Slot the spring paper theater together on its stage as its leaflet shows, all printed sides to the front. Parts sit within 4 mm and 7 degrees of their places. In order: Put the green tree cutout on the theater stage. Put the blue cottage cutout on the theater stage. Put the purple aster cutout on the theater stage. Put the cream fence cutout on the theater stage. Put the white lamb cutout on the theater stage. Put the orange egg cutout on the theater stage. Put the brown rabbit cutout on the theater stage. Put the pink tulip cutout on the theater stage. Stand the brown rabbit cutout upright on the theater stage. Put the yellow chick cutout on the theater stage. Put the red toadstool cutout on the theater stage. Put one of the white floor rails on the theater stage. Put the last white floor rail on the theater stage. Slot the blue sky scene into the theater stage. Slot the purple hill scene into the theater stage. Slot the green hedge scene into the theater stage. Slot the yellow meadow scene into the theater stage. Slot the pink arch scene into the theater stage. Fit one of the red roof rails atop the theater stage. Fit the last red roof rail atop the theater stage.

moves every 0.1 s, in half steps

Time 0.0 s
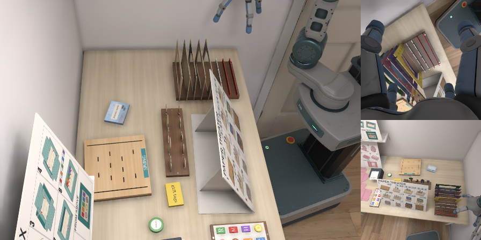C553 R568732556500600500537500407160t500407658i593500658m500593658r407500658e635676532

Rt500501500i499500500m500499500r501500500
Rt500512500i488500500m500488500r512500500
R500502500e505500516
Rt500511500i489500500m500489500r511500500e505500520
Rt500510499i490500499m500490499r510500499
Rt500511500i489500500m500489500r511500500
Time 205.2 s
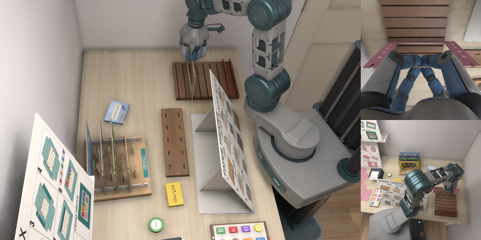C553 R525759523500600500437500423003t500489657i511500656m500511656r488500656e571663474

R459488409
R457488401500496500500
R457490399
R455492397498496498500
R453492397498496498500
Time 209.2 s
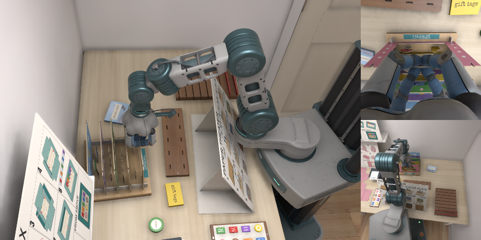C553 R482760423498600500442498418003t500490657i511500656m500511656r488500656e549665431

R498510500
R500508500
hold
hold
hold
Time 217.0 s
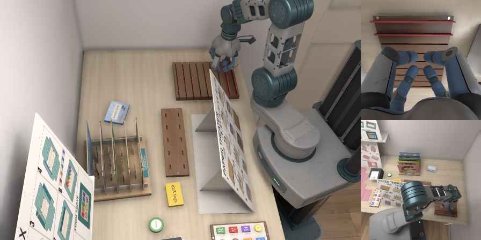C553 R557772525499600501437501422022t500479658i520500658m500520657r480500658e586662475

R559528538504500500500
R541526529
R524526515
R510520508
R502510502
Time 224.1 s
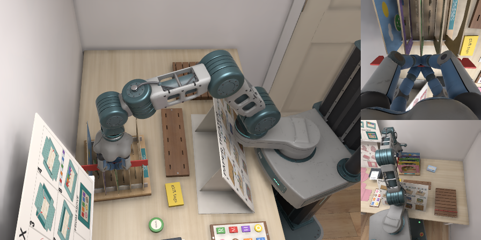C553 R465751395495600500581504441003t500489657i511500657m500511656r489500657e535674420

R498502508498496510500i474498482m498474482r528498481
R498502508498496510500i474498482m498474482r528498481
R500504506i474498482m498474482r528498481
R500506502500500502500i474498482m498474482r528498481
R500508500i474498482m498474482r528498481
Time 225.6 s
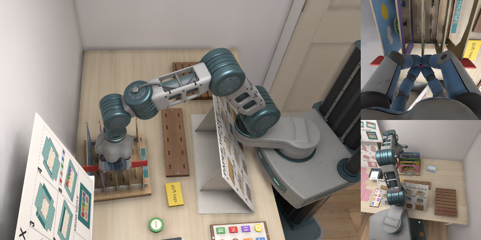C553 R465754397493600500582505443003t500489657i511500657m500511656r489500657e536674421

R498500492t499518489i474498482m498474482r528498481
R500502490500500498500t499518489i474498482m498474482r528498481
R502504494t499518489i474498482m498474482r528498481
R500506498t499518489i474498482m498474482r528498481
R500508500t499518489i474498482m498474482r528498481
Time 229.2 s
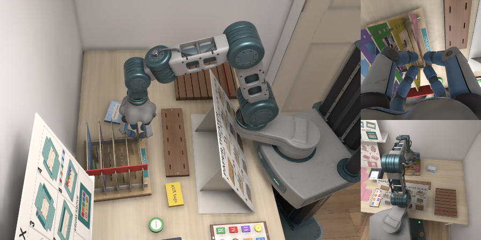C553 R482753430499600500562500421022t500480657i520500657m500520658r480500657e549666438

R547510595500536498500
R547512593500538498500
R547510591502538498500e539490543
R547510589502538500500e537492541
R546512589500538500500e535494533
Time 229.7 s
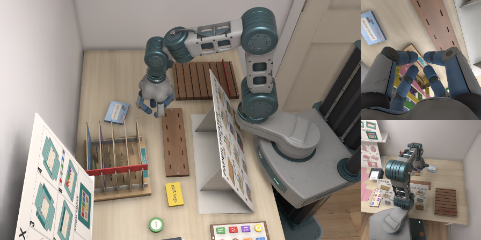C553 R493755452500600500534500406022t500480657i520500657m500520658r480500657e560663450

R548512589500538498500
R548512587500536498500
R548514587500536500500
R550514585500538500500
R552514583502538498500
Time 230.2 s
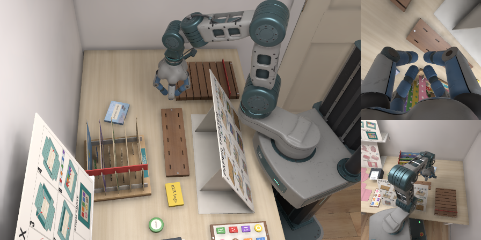C553 R506759476500600499500499400022t500480657i520500657m500520658r480500657e568662457

R554514583502538500500
R558516582500538500500
R562518582500538500500
R564518582500536498500
R568520580502536498500
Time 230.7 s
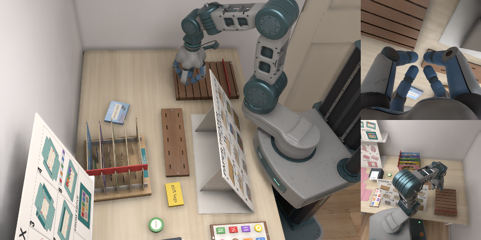C553 R524764500500600499463499407022t500480657i520500657m500520658r480500657e574661465

R572522578502536500500
R576522576502534500500
R580524574502528500500
R580526570504524500500
R580524566508516502500
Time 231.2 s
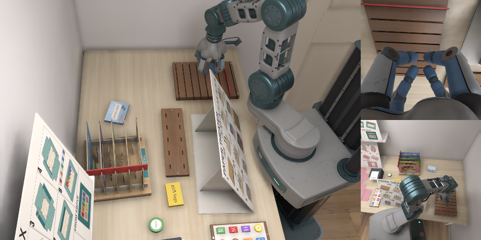C553 R545771520500600501439501421022t500480657i520500657m500520658r480500657e580662473

R578524560508510502500
R567524550508504500500
R553524539506500500500
R535524523504500500500
R518524511
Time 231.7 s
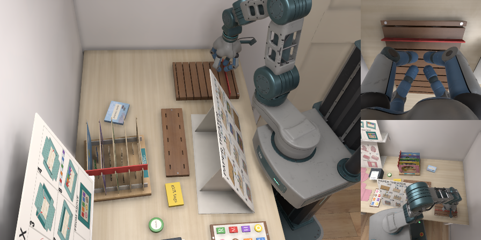C553 R559777530499600506437504422022t500480657i520500657m500520658r480500657e585662480

R506516506
hold
hold
hold
R512518500502500500500
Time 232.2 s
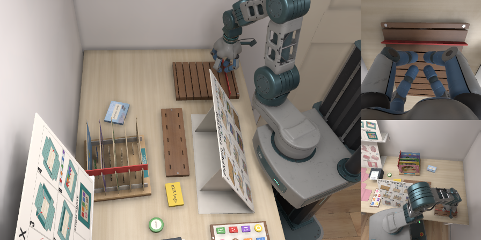C553 R559779531499600506437504422022t500480657i520500657m500520658r480500657e585663482

R524534501
R530542501
R526540501
R516536500
R506528500t500505500i495500500m500495500r505500500
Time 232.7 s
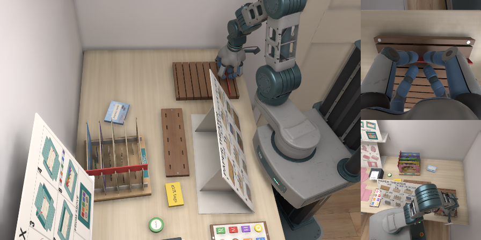C553 R566789531499600507437505422022t500480657i520500657m500520658r480500657e584665489

R502520500
R500510500t500505500m500495500r505500500
R500504500t500505500i495500500m500494500r505500500
Rt500505500i495500500m500495500r505500500
Rt500505500i495500500m500494500r505500500
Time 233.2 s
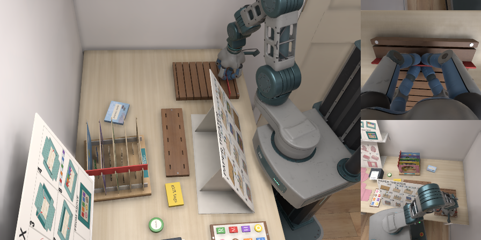C553 R566791531499600507437505423009t500486658i514500658m500514658r486500658e583666491

Rt500504498i495500497m500494497r505500497
Rt500511493i484500490m500483489r516500490
Rt500517488i475500482m500473481r526500482
R500498500t500519488i473500481m500471480r528500481
R500484500t500517489i474500482m500473481
R498470498i475500483
R486464488498500500500r526500482
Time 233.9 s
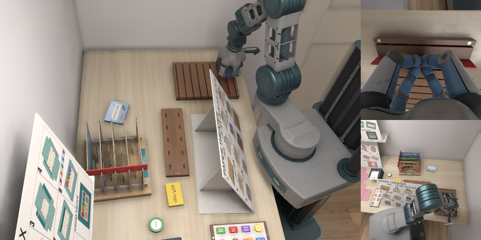C553 R565788531499600507437505423003t500489656i511500656m500511657r489500656e584664488

R469464477496498498500
R447468463494492498500
R431470452492486498500
R420470444492476498500
R416470440492468498500
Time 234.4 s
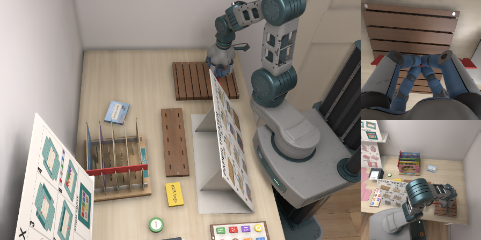C553 R553780522500600503443502418003t500489656i511500656m500511657r489500656e581663479

R420470438496462500500
R424472440498462500500
R428474444498462500500
R430476446498462500500
R432478446500462500500
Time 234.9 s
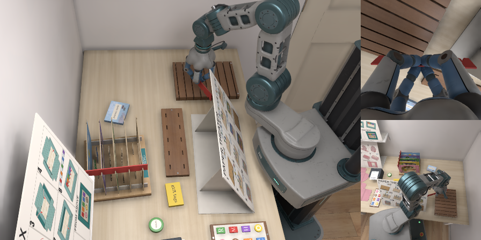C553 R533773506500600500474500403003t500489656i511500656m500511657r489500656e575662470

R434478446500462500500
R434478446500462502500
R437476448498462502500
R437476448498462500500
R436478446500462500500
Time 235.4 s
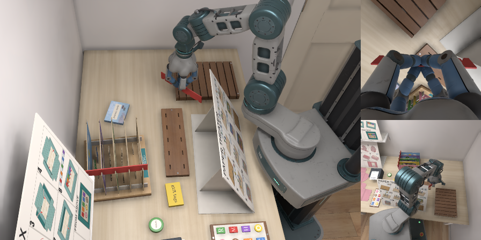C553 R514766491500600500513500401003t500489656i511500656m500511657r489500656e569662465

R434478446500462500500
R434476446500462500500
R434476446500462500500
R432476442500460502500
R430474440498462502500
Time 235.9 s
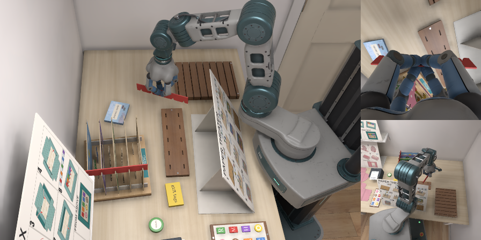C553 R496760476500600500547500412003t500489656i511500656m500511657r489500656e559664460

R430474440498462500500
R426474438500462500500
R422474432500462502500
R420474430500466504500
R420474430500470504500
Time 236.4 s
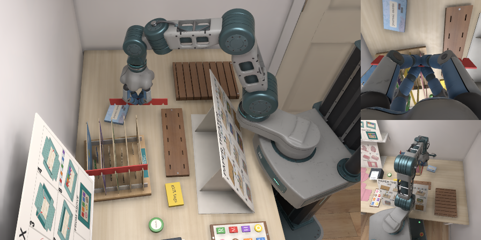C553 R476752459500600500574500433003t500489656i511500656m500511657r489500656e546668453

R424476432500480508500
R430478438500488510500
R443484448500496508500
R455494459500498506500
R471508475500500506500
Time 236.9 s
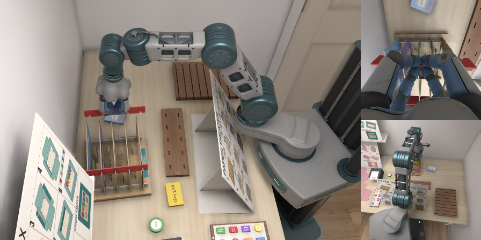C553 R459748443494600500581505441003t500489656i511500656m500511657r489500656e534674445

R486516488
R496512496
hold
hold
R500500500
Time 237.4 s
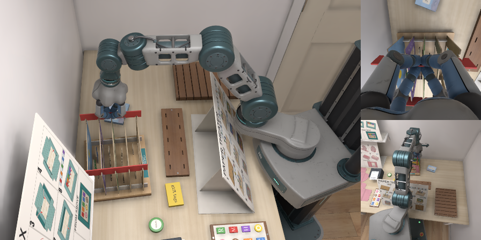C553 R457750442492600500580506441003t500489656i511500656m500511657r489500656e533675444

hold
R500504500498498498500
R500508500496496496500
R498510502496496498500
R498508500
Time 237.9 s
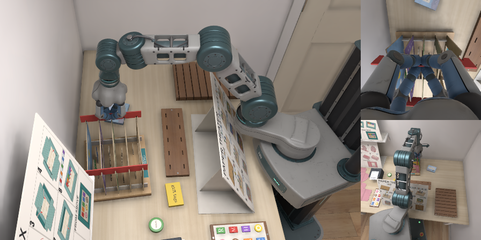C553 R457752442494600498582504443003t500489656i511500656m500511657r489500656e532676445

R500506498
R500506500
R500508500
R502508500t500516491m500472481
R502508500
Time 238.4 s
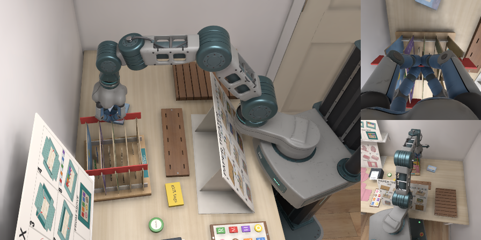C553 R457753442494600498582504443003t500489656i511500656m500511657r489500656e532676445

R500508500
R498510500
R500508500
R500508500
R500508500
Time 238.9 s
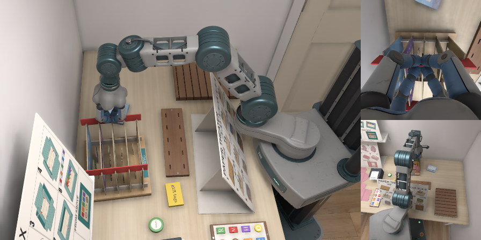C553 R457756442494600498582504443003t500489656i511500656m500511657r489500656e532677445

R500510500
R500510500
R500508500
R500508500
hold
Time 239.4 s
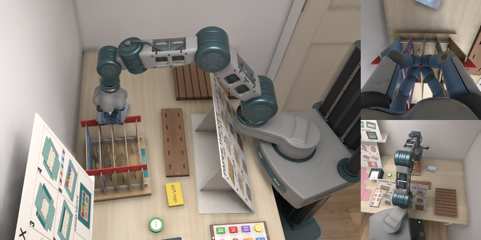C553 R457758442493600498582504443003t500489656i511500656m500511657r489500656e531677445

hold
hold
Rt500512493i480500488m500479486r520500487
R500502500t500504498i493500496m500492496r507500496
Rt500499500i501500500m500501500r499500500
Rt500497500i503500500m500503500r497500500
Rt500496500i504500500m500504500r496500500
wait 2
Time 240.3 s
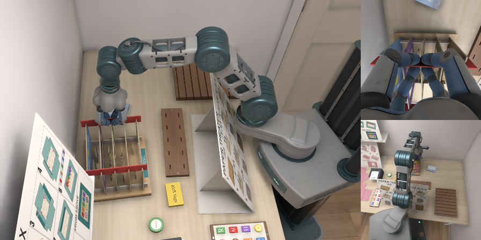C553 R457758442494600498582504443013t500484657i516500656m500516657r484500657e531677445

hold
Rt500499500i501500500m500502500r499500500
R500496500t500493500i507500500m500507500r493500500
R500482500t500492501i508500501m500508501r492500501
R502468502m500507500
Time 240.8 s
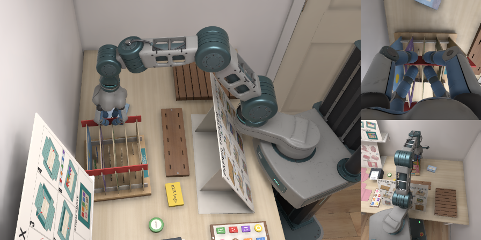C553 R456756442494600498582504443026t500477657i522500657m500522657r478500657e531677445

R506460510
R515458522
R527458541
R540460555502500498500i501500500
R546462563
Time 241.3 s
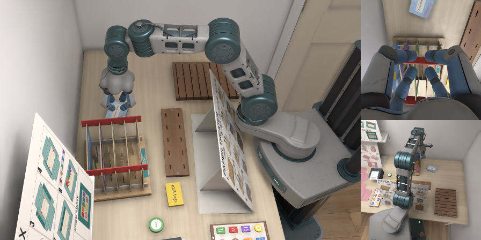C553 R463745451494600498582504443030t500476657i524500657m500525657r476500657e538672449

R544464561
R538470555
R531476547
R525484535500500500500
R519490525
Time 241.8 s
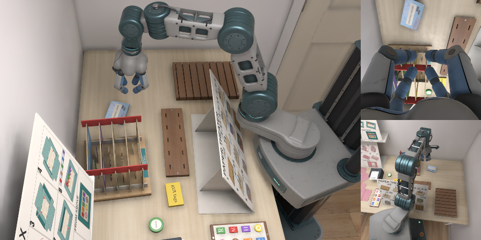C553 R472739463494600498582504443030t500476657i525500657m500525657r476500657e547668455

R510496514
R502500504
hold
hold
R500500500498500500500
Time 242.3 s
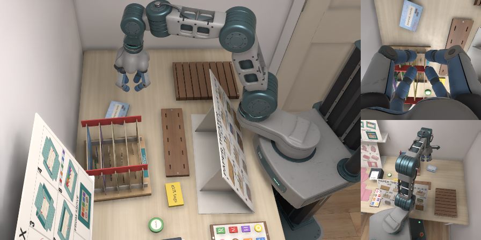C553 R473738465494600498582504443030t500476657i525500657m500525657r476500657e548668456

hold
hold
hold
hold
hold
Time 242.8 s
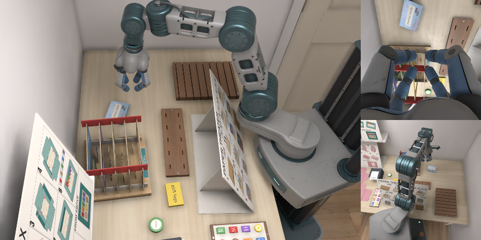C553 R473738465494600498582504443030t500476657i525500657m500525657r476500657e548668456

hold
hold
hold
